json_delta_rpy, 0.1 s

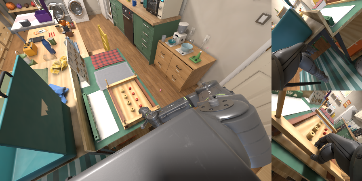R 319 -198 899, 4 -2 -100, 100 3 4, 20, tips 13 23 104, 20 55 105, 6 55 105, -9 36 47, -18 35 43. L 141 320 892, 0 0 -100, -100 0 0, 81, tips 13 10 103, 18 -89 104, 3 -90 105, -11 -90 102, -24 -88 86. Base. Camera 114 -33 1606, 50 -26 -83, -47 -88 0

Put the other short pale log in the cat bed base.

{"right": {"position": {"x": -0.1, "y": -0.7, "z": -2.1}, "grip": 0.06}}
